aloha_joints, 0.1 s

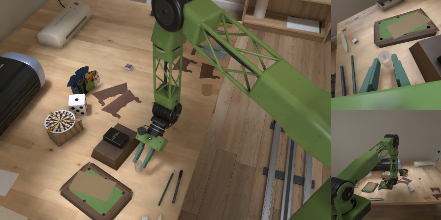R joints -2 73 108 77 53 0, 719 210 53, -22 77 -60, 96 27 -1, 30. Torso joints 864. Camera 109 617 1146, 51 -45 -73, -65 -76 1
[-0.033, 1.266, 1.889, 1.338, 0.927, -0.005, 0.29, 0.864]

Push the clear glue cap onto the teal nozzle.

[-0.045, 1.176, 1.903, 1.284, 0.786, 0.187, 0.00, 0.864]
